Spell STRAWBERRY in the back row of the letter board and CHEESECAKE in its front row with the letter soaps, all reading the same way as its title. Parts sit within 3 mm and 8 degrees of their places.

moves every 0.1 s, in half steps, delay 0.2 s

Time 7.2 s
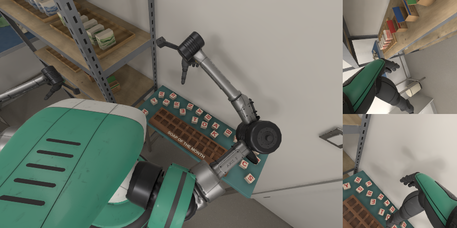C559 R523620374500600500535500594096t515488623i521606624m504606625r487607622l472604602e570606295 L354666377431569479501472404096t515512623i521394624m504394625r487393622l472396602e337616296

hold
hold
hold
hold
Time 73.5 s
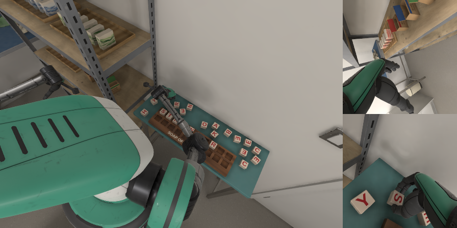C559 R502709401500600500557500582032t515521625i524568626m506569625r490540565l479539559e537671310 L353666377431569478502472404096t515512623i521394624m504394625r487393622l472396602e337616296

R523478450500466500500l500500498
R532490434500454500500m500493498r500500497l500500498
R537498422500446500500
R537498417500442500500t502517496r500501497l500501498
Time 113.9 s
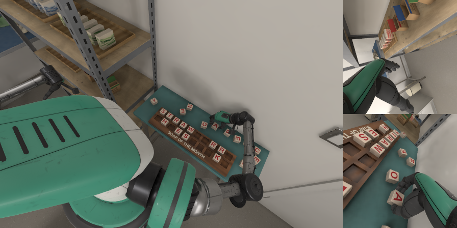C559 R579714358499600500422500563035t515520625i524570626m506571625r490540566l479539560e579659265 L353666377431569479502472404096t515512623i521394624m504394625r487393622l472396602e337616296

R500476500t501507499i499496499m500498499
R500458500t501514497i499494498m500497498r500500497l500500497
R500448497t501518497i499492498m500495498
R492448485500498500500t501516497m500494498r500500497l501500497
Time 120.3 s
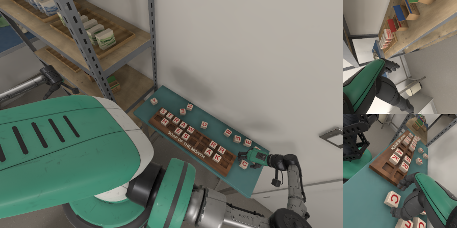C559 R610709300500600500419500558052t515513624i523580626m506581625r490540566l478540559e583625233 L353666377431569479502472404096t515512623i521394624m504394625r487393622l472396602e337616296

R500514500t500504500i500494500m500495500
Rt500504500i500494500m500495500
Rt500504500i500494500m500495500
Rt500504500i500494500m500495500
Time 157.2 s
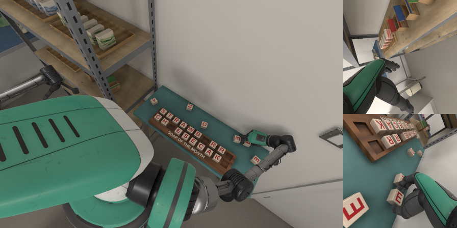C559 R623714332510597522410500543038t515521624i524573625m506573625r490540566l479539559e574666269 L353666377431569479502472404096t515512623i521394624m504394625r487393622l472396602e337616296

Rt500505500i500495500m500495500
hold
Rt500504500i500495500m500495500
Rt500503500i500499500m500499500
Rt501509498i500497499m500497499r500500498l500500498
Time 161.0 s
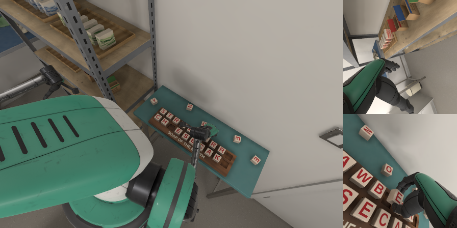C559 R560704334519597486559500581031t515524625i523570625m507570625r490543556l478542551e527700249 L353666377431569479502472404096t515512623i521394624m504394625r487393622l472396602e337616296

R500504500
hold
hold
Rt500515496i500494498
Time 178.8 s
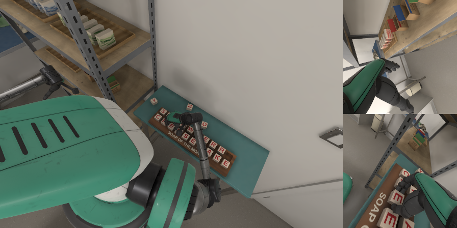C559 R510710353497600500418497557033t516521625i523570625m506569625r490543556l478542551e551690265 L353666377431569479502472404096t515512623i521394624m504394625r487393622l472396602e337616296

R500474500t499491500i500508500m500512500r500499504l500499502
R497468503i500508500m500510500r500499503l501497503
R492470514499502499500t500495500m500507500r500498507l500498505
R483478530499506499500t500499500m500501500r500500504l500499503
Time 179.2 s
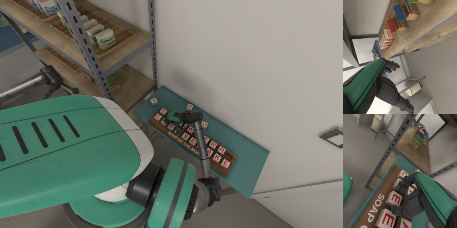C559 R510707353497600500418498557046t515516625i523576625m506577625r490542558l478541552e552689266 L353666377431569478502472404096t515512623i521394624m504394625r487393622l472396602e337616296

R468490552500510500500r500500504l500500502
R455496571500512500500r500500502l501500502
R450500582500516500500r500500502
R448500588500518500500
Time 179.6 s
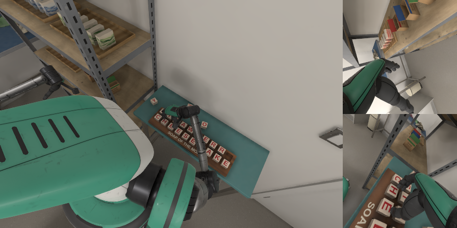C559 R506703361497600500421498561052t515513625i523580625m506580625r490542563l478539556e550689274 L353666377431569479502472404096t515512623i521394624m504394625r487393622l472396602e337616296

R445500588501518499500r500499501l500500502
R443498589501516499500r500499501e468472575
R443498589503516500500e488454574
R448498588503518500500r500499501e494444574
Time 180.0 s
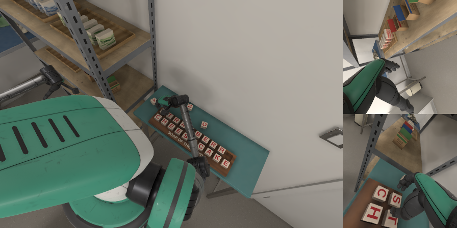C559 R495703378499600499429500570052t515513625i523580625m506580625r490541565l479539559e541687289 L353666377431569479502472404096t515512623i521394624m504394625r487393622l472396602e337616296

R452498581503518500500e479452566
R457502572501514501500
R466512556501510501500
R479524537501508499500
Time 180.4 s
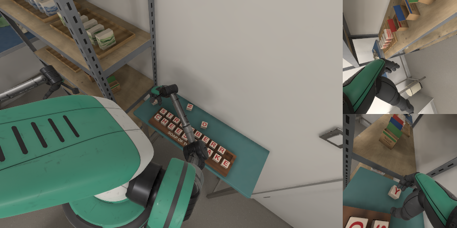C559 R485703396499600500437500578052t515513625i523580625m506580625r490540566l479539559e538677304 L353666377431569479502472404096t515512623i521394624m504394625r487393622l472396602e337616296

R489526517
R499522504
R500516500
R501510499
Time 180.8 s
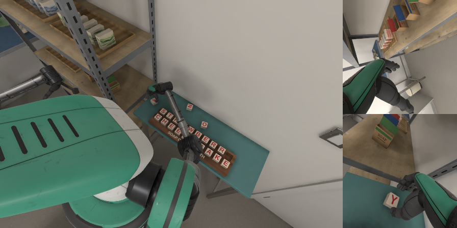C559 R481707402500600500441500580052t515513625i523580625m506580625r490540566l479539559e531674309 L353666377431569479502472404096t515512623i521394624m504394625r487393622l472396602e337616296

R500504500
hold
R500500500
hold
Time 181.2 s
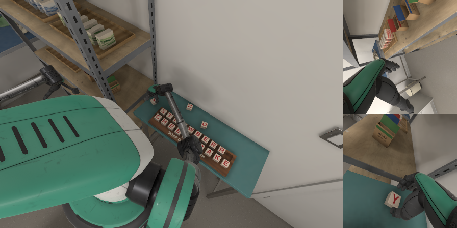C559 R481709402500600500441500580052t515513625i523580625m506580625r490540566l479539559e531675309 L353666377431569479502472404096t515512623i521394624m504394625r487393622l472396602e337616296

R500502500t500503500i500497500m500497500
R501514499t500505500i500495500m500495500
R501526499t500505500m500495500
R501524499t500505500i500495500m500495500
R500512500t500504500i500495500m500495500
Rt500504500i500495500m500495500
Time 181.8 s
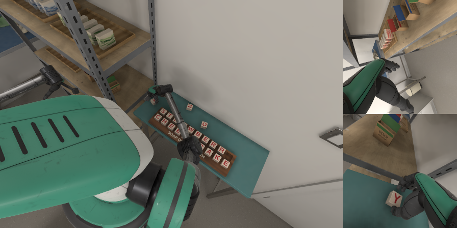C559 R481712402500600500441500580044t515517625i523576625m506576625r490540566l479539559e531676308 L353666377431569479502472404096t515512623i521394624m504394625r487393622l472396602e337616296

R500500500t500504500i500495500m500495500
Rt500505500i500495500m500495500
R500498500t500501500i501500500m500499500
R501488499t500507498i500498499m500498499r500500499
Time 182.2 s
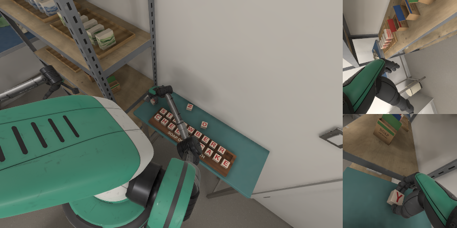C559 R481713402500600500440500580034t515521625i523570625m506570625r490540566l479539559e531676308 L353666377431569479502472404096t515512623i521394624m504394625r487393622l472396602e337616296

R501476499t501512497i499496499m500496498r500500497l500500497
R500458500t501516496i499493498m500493497l501500497
R501448499t501514497r500500497
R512448490500504500500t501514497i499492498m499492498r500500497l501501497
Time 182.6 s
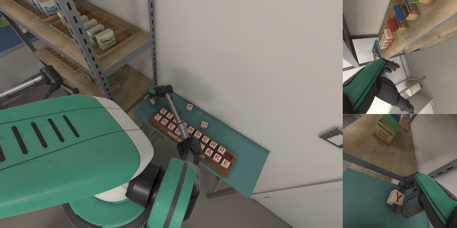C559 R481711402500600500441500580032t515523624i524570625m506570625r490540565l479539559e531676308 L353666377431569478502472404096t515512623i521394624m504394625r487393622l472396602e337616296

R529460475500508500500m499493498r500500497
R552478456499516501500i499493499r500500497e556512464
R572490441499522501500r500500497l500500498
R584498431497526500500
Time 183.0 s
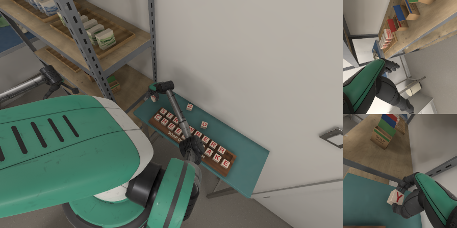C559 R483702400500600501443499582031t515523624i523569625m506569625r490540561l479540555e534675308 L353666377431569478502472404096t515512623i521394624m504394625r487393622l472396602e337616296

R587500428499528499500r500501498l500500498
R588502427499530499500
R588502427499530499500
R588500427499528501500r499501499l500501499
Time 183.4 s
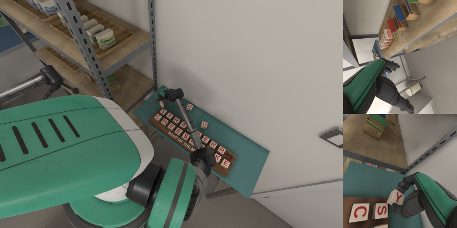C559 R499700387500600500458499591031t515523624i523569625m506569625r491540558l479540553e548679295 L353666377431569478502472404096t515512623i521394624m504394625r487393622l472396602e337616296

R588500427499528501500
R590500425497528500500
R588500427499530499500r500501499l500501499
R588500427499530499500
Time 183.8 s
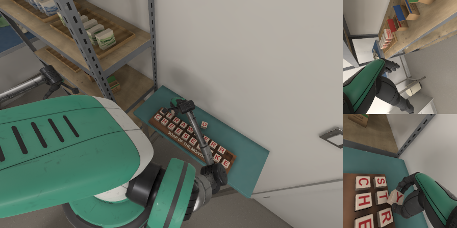C559 R517701373499600501477499597031t515523624i523569625m506569625r490541557l479541552e558681277 L353666377431569478502472404096t515512623i521394624m504394625r487393622l472396602e337616296

R588500427499530499500
R588500427497528500500r500501499
R588502427499528501500
R590502428500530500500
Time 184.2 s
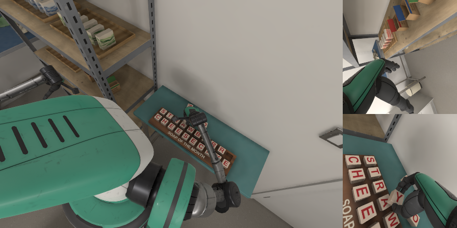C559 R535701358500600501498499600031t515523624i523569625m506569625r490542556l478542551e567678258 L353666377431569478502472404096t515512623i521394624m504394625r487393622l472396602e337616296

R588500427499530499500
R587498428499528499500
R587498428499528499500
R588500429500528500500
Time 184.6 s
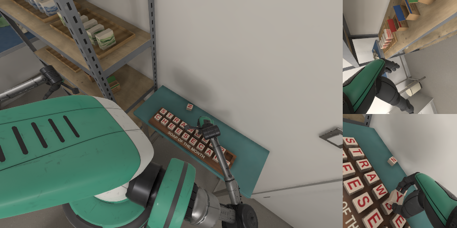C559 R553701343499600501519499598031t515523624i523569625m506569625r490543556l478542551e572667238 L353666377431569478502472404096t515512623i521394624m504394625r487393622l472396602e337616296

R590500428499530499500
R591500426499530499500
R591500426499530499500
R586502429497528500500
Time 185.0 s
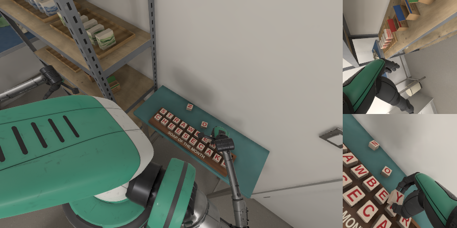C559 R570701328500600501538499593031t515523624i523569625m506569625r490543556l478542551e567664221 L353666377431569478502472404096t515512623i521394624m504394625r487393622l472396602e337616296

R576504437497524500500
R557514454499518499500
R537526469500514500500
R519528485
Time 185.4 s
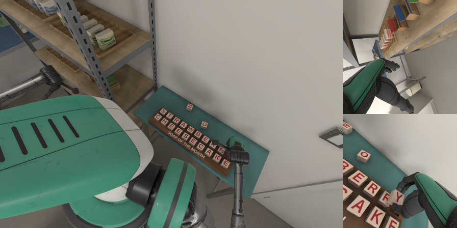C559 R587700315500600500554500584031t515523624i523569625m506569625r490543556l478542551e557667212 L353666377431569478502472404096t515512623i521394624m504394625r487393622l472396602e337616296

R505524494
R500516500499500499500
R500510500
R500504500
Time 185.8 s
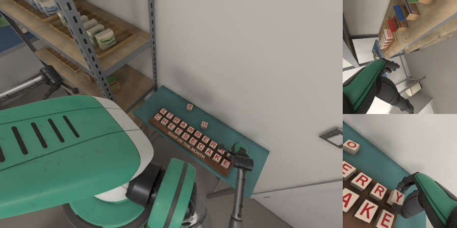C559 R592705310499600501559500580031t515523624i523569625m506569625r490543556l478542551e554669210 L353666377431569479502472404096t515512623i521394624m504394625r487393622l472396602e337616296

hold
Rt500514497m500493498
R500500500
hold
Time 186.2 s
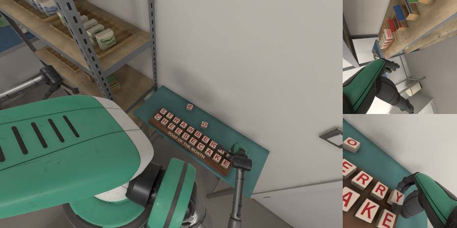C559 R592707310500600500559500580031t515523624i523569625m506569625r490543556l478542551e553669210 L353666377431569479502472404096t515512623i521394624m504394625r487393622l472396602e337616296

R500502500
R499504499500498500500
R499510499
R499514499
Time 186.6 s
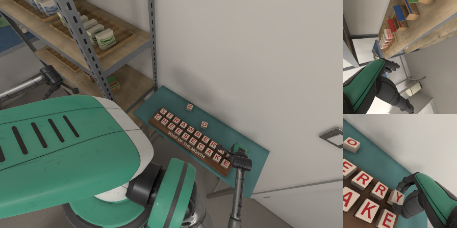C559 R592707311500600500559500580031t515523624i523569625m506569625r490543556l478542551e553669210 L353666377431569479502472404096t515512623i521394624m504394625r487393622l472396602e337616296

R500516500
R500514500
hold
hold
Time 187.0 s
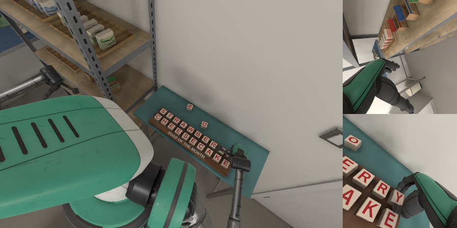C559 R591710310500600500559500581031t515523624i523569625m506569625r490543556l478542551e553670210 L353666377431569479502472404096t515512623i521394624m504394625r487393622l472396602e337616296

hold
R500500500t500507499i500496499m500496499
R500502500t500499500i500499500m500499500
Ri500501500m500501500e503494497
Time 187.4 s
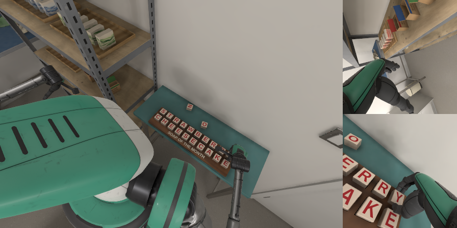C559 R591711310500600500559500581031t515523624i523569625m506569625r490543556l478542551e552670210 L353666377431569479502472404096t515512623i521394624m504394625r487393622l472396602e337616296

R500500500t500499500i500502500m500502500
R500492500t500499500i500503500m500503500
R500484500t500497500i500503500m500503500
R500472500t500491500i500509500m500508500r500500503l500499503
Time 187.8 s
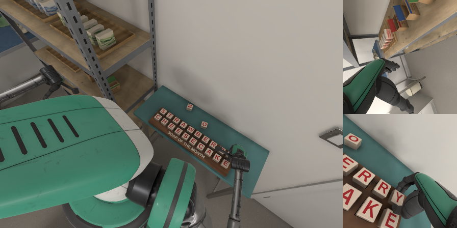C559 R592711310500600500559500581035t514521624i524571625m506571625r490543556l478542551e553669210 L353666377431569479502472404096t515512623i521394624m504394625r487393622l472396602e337616296

R500464500t500493500m500508500r500499503
R500454500r500498507l501498506
R500442500t501499500r500499504l500499504
R500432500r500500504l500500503
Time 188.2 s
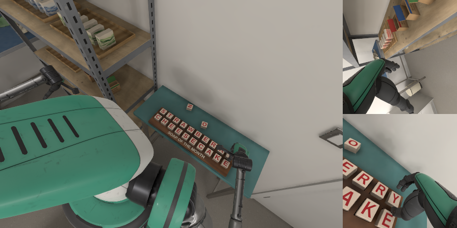C559 R591705310500600500559500581050t514514624i524579625m506579625r490542558l478541553e554668210 L353666377431569479502472404096t515512623i521394624m504394625r487393622l472396602e337616296

R499426501r500500502l500500502
R500430500r500500502
R500440500r500500502
R500458500r500500502l501500501e517488505
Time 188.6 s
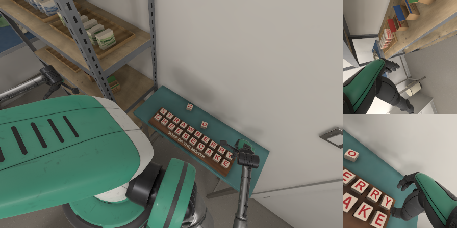C559 R592691310500600500559500581052t515513624i524580625m506580625r490541563l478540557e557667211 L353666377431569479502472404096t515512623i521394624m504394625r487393622l472396602e337616296

R500472500
Rr500499501
R500496500l500499501
hold
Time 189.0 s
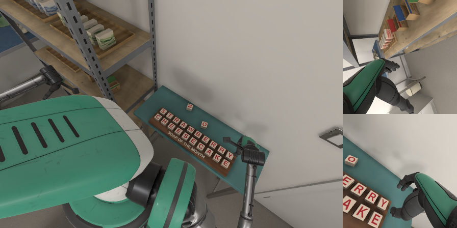C559 R592683310500600500559500581052t515513624i524580625m506580625r490541565l479540559e560665213 L353666377431569478502472404096t515512623i521394624m504394625r487393622l472396602e337616296

hold
hold
hold
hold
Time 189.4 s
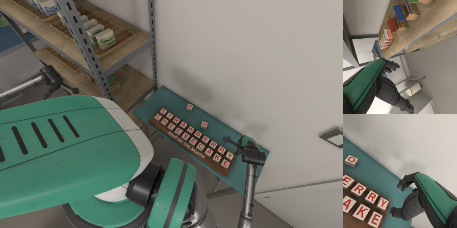C559 R592683310500600500559500581052t515513624i524580625m506580625r490540566l479539559e560665213 L353666377431569479502472404096t515512623i521394624m504394625r487393622l472396602e337616296

hold
hold
hold
hold
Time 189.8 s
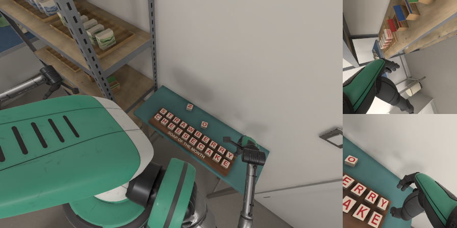C559 R592683310500600500559500581052t515513624i524580625m506580625r490540566l479539559e560665213 L353666377431569479502472404096t515512623i521394624m504394625r487393622l472396602e337616296

done
